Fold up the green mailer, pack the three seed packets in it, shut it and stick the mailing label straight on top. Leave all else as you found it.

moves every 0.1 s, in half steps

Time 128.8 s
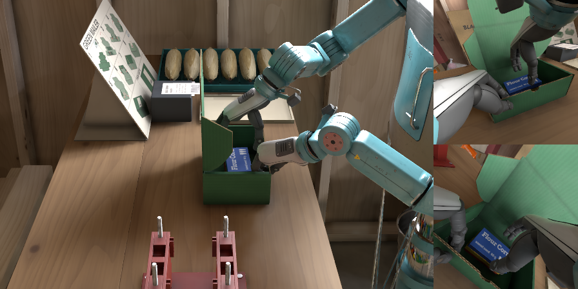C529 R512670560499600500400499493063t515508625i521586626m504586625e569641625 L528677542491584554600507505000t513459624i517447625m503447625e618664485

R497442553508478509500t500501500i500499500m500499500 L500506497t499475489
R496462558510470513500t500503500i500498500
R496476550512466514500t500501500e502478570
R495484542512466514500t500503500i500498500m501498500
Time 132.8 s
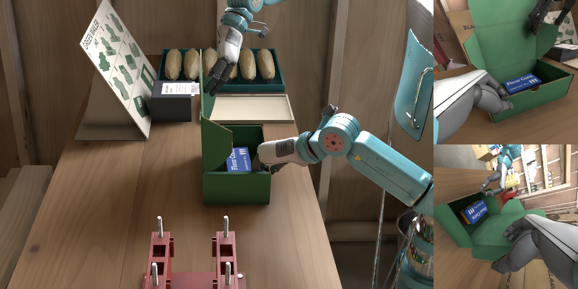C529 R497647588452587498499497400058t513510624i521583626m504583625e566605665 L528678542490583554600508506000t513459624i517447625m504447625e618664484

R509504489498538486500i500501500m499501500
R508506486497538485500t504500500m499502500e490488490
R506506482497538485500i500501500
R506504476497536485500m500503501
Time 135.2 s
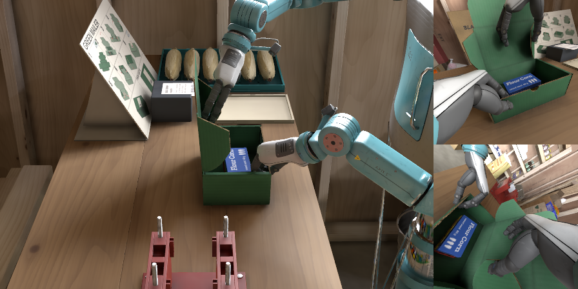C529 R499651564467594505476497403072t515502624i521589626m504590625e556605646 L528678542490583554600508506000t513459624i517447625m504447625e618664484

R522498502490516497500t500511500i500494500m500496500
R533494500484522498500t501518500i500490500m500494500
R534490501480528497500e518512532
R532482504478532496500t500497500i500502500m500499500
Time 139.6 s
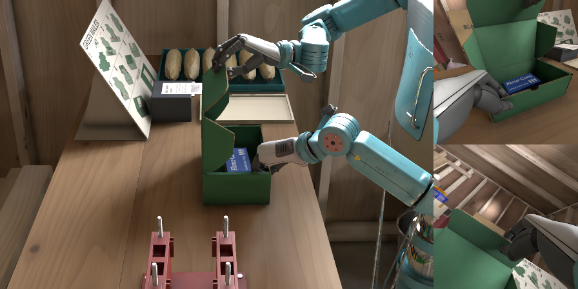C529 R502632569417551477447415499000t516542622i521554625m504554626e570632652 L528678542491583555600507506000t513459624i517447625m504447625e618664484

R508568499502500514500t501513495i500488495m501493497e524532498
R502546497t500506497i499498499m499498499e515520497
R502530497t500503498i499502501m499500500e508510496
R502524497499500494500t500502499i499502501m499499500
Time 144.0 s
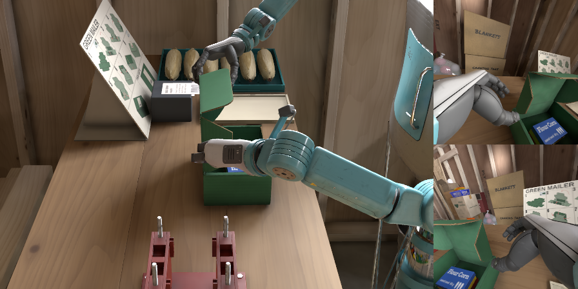C529 R499651602495559419401489498055t515512624i521582625m504582625e576591678 L502653515496557582600505502048t515484625i521422625m504422625e596653469

R468516463485498486500e448500452 L459498524510500500500t500505500i500495500m500495500
R483512444492500491500t500499500e469522468 L476500547t500505500i500495500
R498506430t500502500i500499500 L493500565t500501500i500499500m500499500
R505498431t500501500m500499500 L502498570
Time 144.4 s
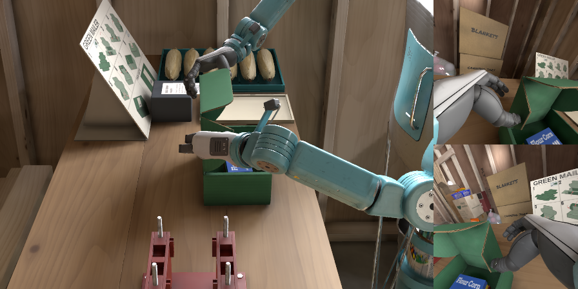C529 R495653591499553415400495498056t515511624i521583625m504583625e569594670 L496653525496553585600505502056t515488625i521417625m504417625e591653475

R508502441t500504500i500496500m500497500 L504502561t500497500i500503500m500503500
R505502458i500498500m500499500 L503502545t500496500i500502500m500501500
R502500474t501509500i500495500m500497500 L502500530t501491499i500505499m500502499
R503498482t501515498i500491499m500495499 L503500520t501485498i500509499m500505499
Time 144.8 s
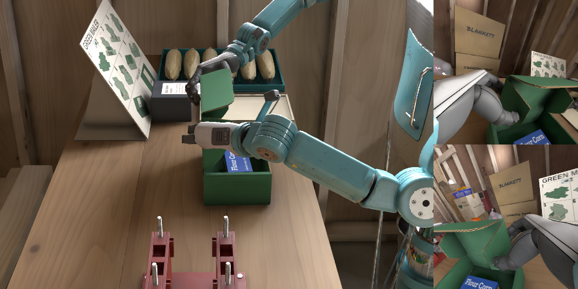C529 R496653581499553415400495498047t515518624i521579625m504580625e570606670 L497653535496553584600505502046t515482624i521422625m504420625e590654480

R503500487m500495499 L502500514m500505499
R501502488t501515497i500489499m500494499 L501502511t502485497i500510499m500507499
R500500490 L500500510t501492499i500506500m500504500
R499500489t501512497i500488498m500493499 L500500510t501491499i500509499m500506500
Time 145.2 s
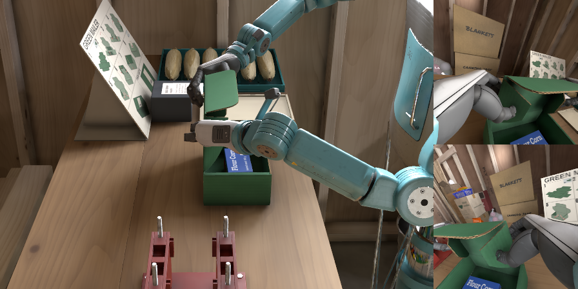C529 R497653579499553415400495498027t515530622i521571625m504574624e571610669 L497653537496554584600505502028t515471622i521429625m504427624e590655482

R497500490t501510498i500489498m500493499 L497500510t501491498i500509498m500505499
R495500491t501509498i500489498m500494499 L493500509t501490498i500510498m500506499
R492498491t501508498i500491498m500495500 L491498508t501491498m500505500
R493500489t501509498i500492498m500496500 L492500507t500498500i500502500m500502501
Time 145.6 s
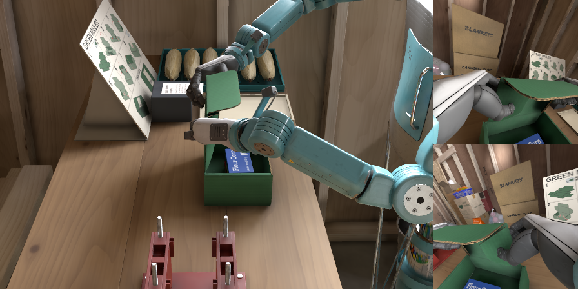C529 R495653577499553415400495498013t516536622i521563623m504566623e570611667 L496653539496553584600505502014t515465622i521437623m504434624e589655483

R493500489t501509498i500493499m500496500 L492500507t500501501i500500501m500501501
R493500492t501508498i500493499m500496500 L492500507t500501501i500500501
R493498492t501507498i500492499m500496500 L492500507t501498500i500501500m500502500
R492498494t500502500i500496499m500498500 L494500508t501496500i500503500m500502500
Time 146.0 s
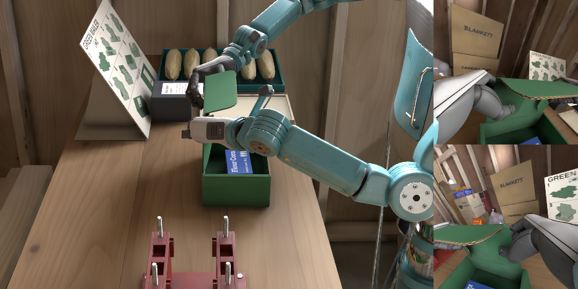C529 R494653576499553415400495498004t516540621i521559623m504561623e568610666 L495653540496553584600505502015t515466623i521437624m504435624e588654484

R493500492t500500501i500498500 L494500508t501496499m500502500
R495500494t500499501i500499500m500501501 L494500505m500502500
R494500495t500502500i500498500 L494500505t501496499i500503499m500502500
R494500495t500505498i500496499m500499500 L492500504
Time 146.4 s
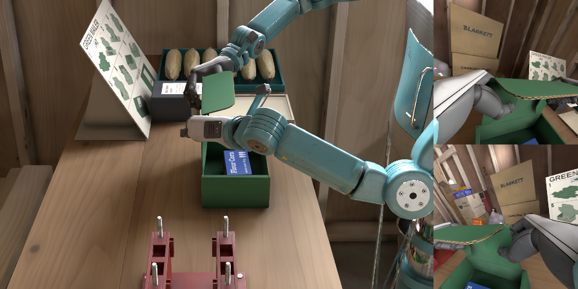C529 R492653575499553415400495498006t515539623i521559624m504561624e567610664 L493653542496553584600505502009t515463622i521440624m504438624e586653485

R494500495t501507497i500495498 L493500502m500501500
Rt501508497i500494498m500498499 Lm500501500
Rt501509497i499493497m500498499 L499500502t501495499i500503500m500502500
Rt501508497 Lt501494498i500504499m500502499
Rt501510497i500491497m500497499 Lt501492497i500506498m500502499
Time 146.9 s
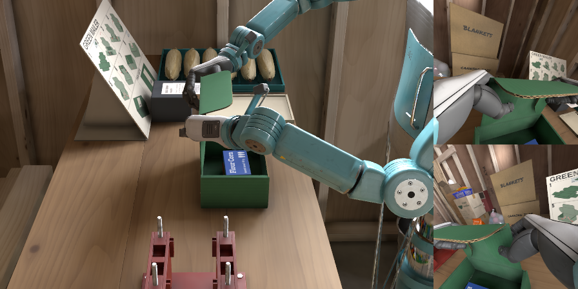C529 R492653574499553415400495498003t515541622i520558624m504559623e566609664 L492653542496554584600505502007t515462622i521440624m504440624e586653485

R502500497499500502500 L502500501502500501500t501489496i500508497m500503498
R514502495500500510500i500490497 L510500500501502508500t502488496i500508497m500503499
R524502496500500520500t502510496m500497499 L520502503500502520500
R532504497498502529500 L530504503500502530500t502487496i499509497
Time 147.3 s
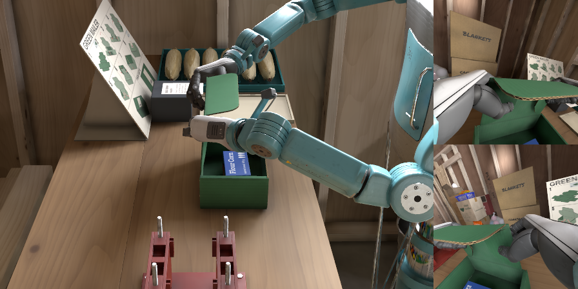C529 R495653574494553415401485499002t515541622i521558624m504558623e571617665 L495653541491553584599515501006t515461622i521441624m504440624e589655485

R538508499499502534500t502511496 L536508503500502536500m500504499
R538512499499502537500 L538512504501502538500i499510497
R537516498499500540500 L538516504501502538500
R536522500499500540500 L538522504501502538500
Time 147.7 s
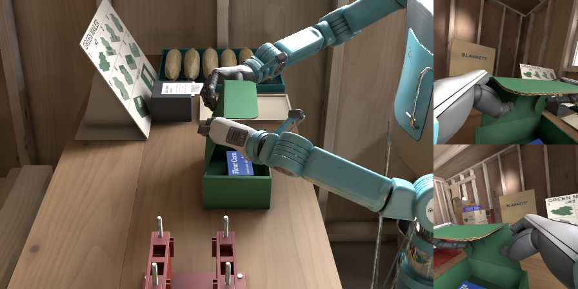C529 R502655574479548415409459499002t516541622i521558624m504558623e585636664 L502655541478548585591541501005t515460622i520440625m504440624e600660483

R534528498499500540500 L536526505499502537500i500512496m500505498
R533532500501500538500 L534532506499500537500
R527534501500500536500 L529534505500500536500
R520532500500500530500t501511496i499489496m500496499 L522532504500500530500e532514527
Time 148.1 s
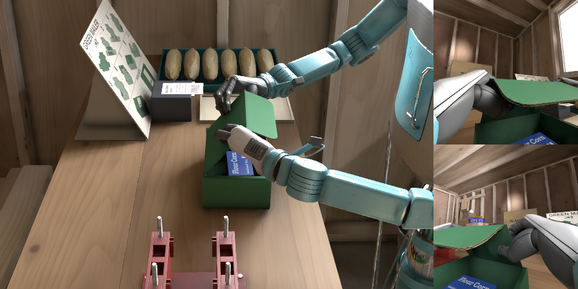C529 R508659574467540415423436500002t516541622i521558624m504559623e597648659 L508659541465540585577564501005t514461623i521441624m504440624e610663484

R512528501500500523500 L514526505498500522500e520508520
R506518499 L506516502e508502506
L501506496t503489496i499508498m500504499
L499500492500500497500t502492497i500505498m500503499
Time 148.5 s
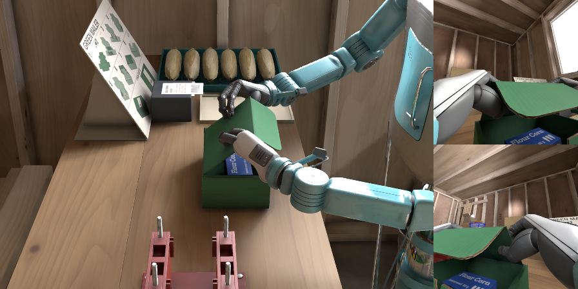C529 R509661574464538415428430500002t515540622i521557624m504559624e600651657 L509661542463538585572569501006t514462623i521442624m504440625e613664486

L498496486499500494500t502495499i500503499m500502500
L497496478501500493500t500498499i500501499m500501499
Ri499490497m500494498 L499496469501500493500t500499500i500499500m500500499
L501496460499500492500t499500500m500499500
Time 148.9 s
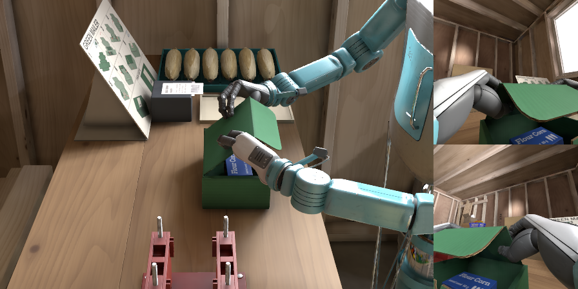C529 R509661574464537415428430500002t515540622i521557624m504559624e600651657 L509661537465540585575566500008t514463624i521441624m504439624e613663481

L503496454500500490500
L504496452500500487500t500500499i500499500m500499500
L506494456497498485500t500501499i500497500m500498500
L508492461495496481500t501509500i500491501m500491500
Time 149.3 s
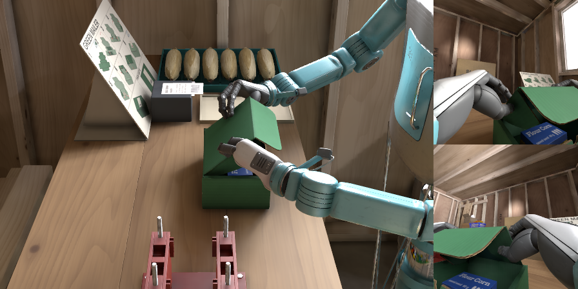C529 R509661574464537415428430500002t515540623i521557625m504558624e600651657 L510660528468544584581559500011t514465623i521440624m504438625e613659471

L510490465495496481500t501506500i500496500m500496500
L511490476495496481500t501509501i500492501m500493500
L511490489493496479500t501504500i500496500m500498500
L509490495493498479500t500509501i500491501m500492501
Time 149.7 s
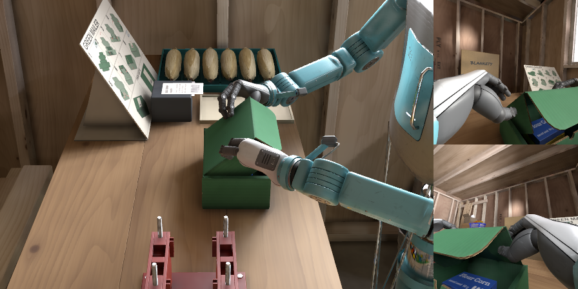C529 R509661574464537415428430500002t515540623i521557625m504558624e600651657 L513658523473553580589545500029t515474624i521431625m504430625e614652458

L510490497495498481500t500504500i500497500m500497500
L508488496495496481500t500508500i500493500m500493500
L510490497495496481500t500503500i500498500m500498500
Rm501494497 L510490497495498481500t500507500i500493500m500494500
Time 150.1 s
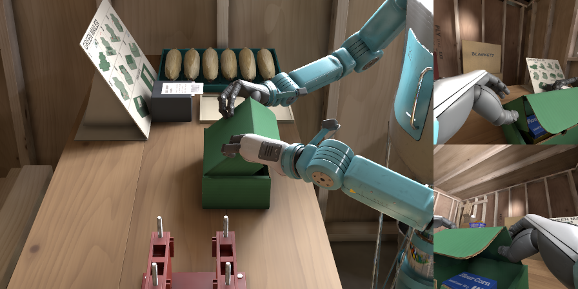C529 R509661574464537415428430500002t515540623i521557625m504558624e600651657 L516656522479560577595532501043t515482624i521424625m504424625e613651456

L510490497495498481500t500503500i500498500m500498500
L510490497495498481500t500508500i500493500m500493500
L508492499493498479500t500503500i500498500m500498500
L510490500493500479500t501507500i500493500m500494500
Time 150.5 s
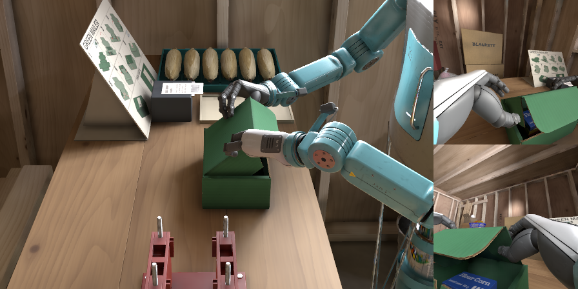C529 R509661574464537415428430500002t515540623i521557625m505558624e600651657 L518654521487566574598518501054t515488624i521419625m504418625e611650455

L510492500493500482500t501502500i500498500m500498500
L510492500495500484500t500507500i500493500m500493500
L507494501495500486500
L504496501496500492500
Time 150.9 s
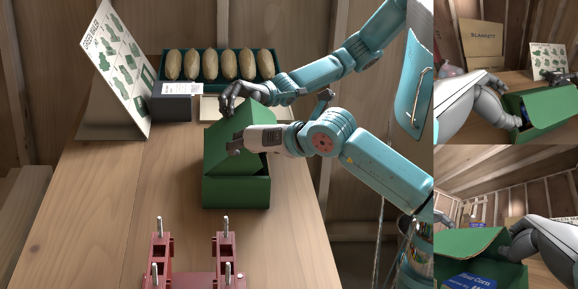C529 R509661574464537415428430500002t515540623i521556625m505558624e600651657 L520652521495569572600507501068t515494624i521411626m504411625e607648454

L502498501500500497500
L500500500
hold
L499500504498500499500
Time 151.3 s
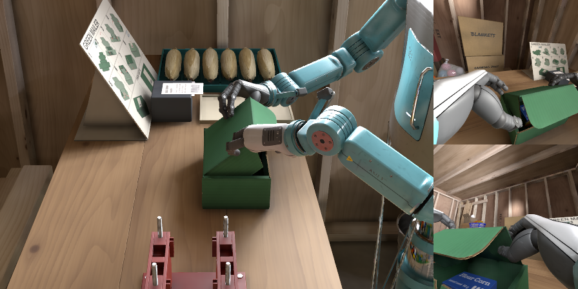C529 R509661574464537415428430500002t515540623i521556625m505558624e600651657 L520652521495569572600507501069t515495624i521411626m504411625e607648454

L498496519491502495500
L499492540485502493500i500501500m501501500
L499492570484502495500
L499496593484500495500t500499500m500501500
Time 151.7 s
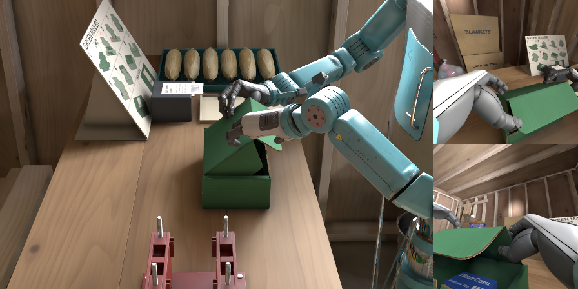C529 R509661574464537415428430500002t515540623i521556625m505558624e600651657 L520651532499576565600503499069t515495624i521412625m504411625e599649459

L500500601486500499500
Rt503511496m500493496 L500500591489500501500t500497500i500503500m500503500
L501502567492500504500t501495500i500502500m500501500
L501506541495500506500t501491500i500505500m500503500
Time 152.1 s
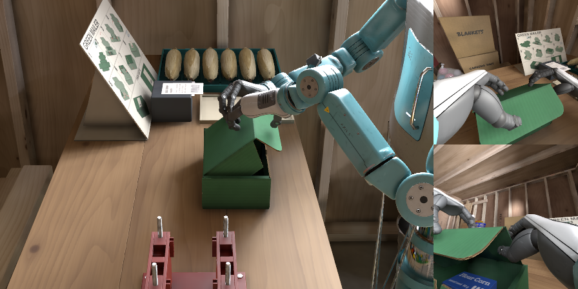C529 R509661574464537415428430500002t515540623i521556624m505558623e600651657 L521652549497581558600504499063t515491624i521414625m504413625e590651473

L500510526497500508500t500497500m500504500
L502510517499500512500t500495500i500504500m500503500
L503512510499500514500t500499500m500502500
L502514504500500520500t500498500
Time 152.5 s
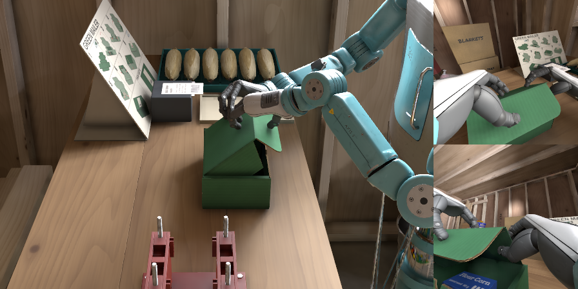C529 R509661574464537415428430500002t515539623i521556624m504558623e600651657 L521654552490581557599513499055t515487624i521418626m504416625e592653475

L502516501501500528500t500495500i500503500m500502500
L503516500502500534500
L504516498499500537500t500494500i500504500m500503500
L503516500499500537500t500495500i500504500m500504500
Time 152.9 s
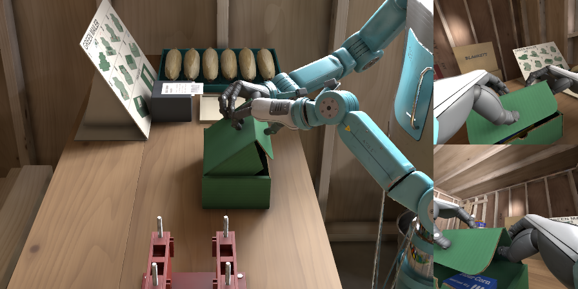C529 R509661574464538415428430499002t515539623i521556624m504558623e600651657 L521657552470576557593537499047t516482624i521422626m504419625e602657474

L500516500500500536500t499495500i500504500m500504500
L498516499502500534500t499495499i500504499m500504499
R497502500500502500500 L498512499500500526500i500504499m500505499e535510504
L497508500501500516500t499496499e520506503
